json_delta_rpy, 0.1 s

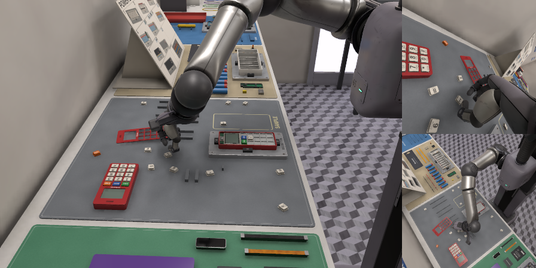R 532 51 20, 0 0 -100, 56 -83 0, 6, tips 14 26 90, 15 53 92, 6 36 62, -8 34 55. Base. Camera 417 764 473, 5 -86 -50, -100 -6 -1

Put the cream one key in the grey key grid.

{"arm": {"position": {"x": 0.5, "y": 0.0, "z": -3.9}}}
